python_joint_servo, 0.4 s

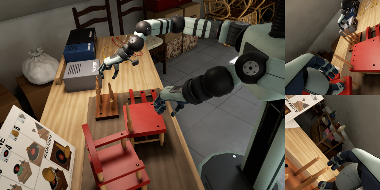R joints 94 41 97 79 54 30 -62, 690 -228 187, 29 0 -96, 96 -3 29, 36, tips 13 15 104, 20 63 105, 5 64 105, -8 34 55. L joints 137 58 63 108 44 -18 -71, 520 187 286, 15 -14 -98, -70 68 -21, 20, tips 13 -23 105, 18 -56 106, 4 -56 105, -10 -56 102. Torso joints 709. Base. Camera 663 665 714, -11 -80 -59, -98 18 -6
right.servo_j([1.641, 0.708, 1.686, 1.378, 0.934, 0.528, -1.083])
right.gripper.move(0.036)
right.move_thumb(0.013, 0.015, 0.104)
right.move_index(0.020, 0.063, 0.105)
right.move_middle(0.005, 0.064, 0.105)
right.move_ring(-0.008, 0.034, 0.055)
left.servo_j([2.387, 1.009, 1.095, 1.878, 0.770, -0.313, -1.238])
left.gripper.move(0.020)
left.move_thumb(0.013, -0.023, 0.105)
left.move_index(0.018, -0.056, 0.106)
left.move_middle(0.004, -0.056, 0.105)
left.move_ring(-0.010, -0.056, 0.102)
torso.move(0.709)
base.move(0.000, 0.000, 0.000)

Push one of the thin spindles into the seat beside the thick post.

right.servo_j([1.584, 0.721, 1.642, 1.416, 0.847, 0.562, -1.083])
right.gripper.move(0.026)
right.move_thumb(0.013, 0.020, 0.104)
right.move_index(0.020, 0.058, 0.105)
right.move_middle(0.005, 0.059, 0.105)
left.move_middle(0.003, -0.056, 0.105)
left.move_ring(-0.010, -0.057, 0.102)
